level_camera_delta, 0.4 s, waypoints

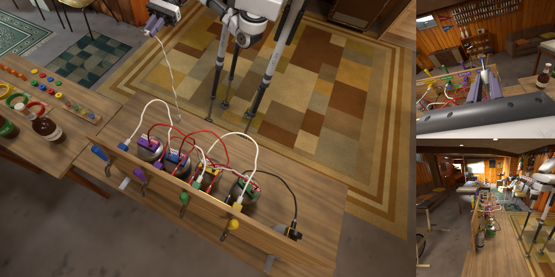R -179 465 661, -46 22 -86, -89 -1 46, 16. Base. Camera 1085, 5 88 47, 100 -5 0

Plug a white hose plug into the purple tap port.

R498501499500500500484 B497508500
